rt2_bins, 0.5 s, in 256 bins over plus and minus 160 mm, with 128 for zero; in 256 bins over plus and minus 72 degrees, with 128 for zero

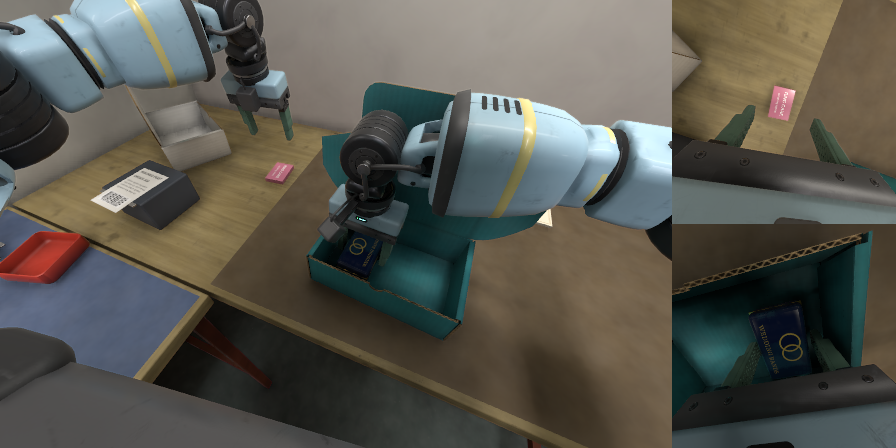R 488 28 25, 0 -1 -100, 25 97 -1, 70. L 695 273 122, 19 -2 -98, -6 -100 1, 77. Base. Head 13 48. Camera 219 17 395, 65 15 -75, 22 -98 0

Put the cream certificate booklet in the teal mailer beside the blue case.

0 115 75 199 128 128 128 92 128 128 128 128 128 128 76 128 128 128 128 128
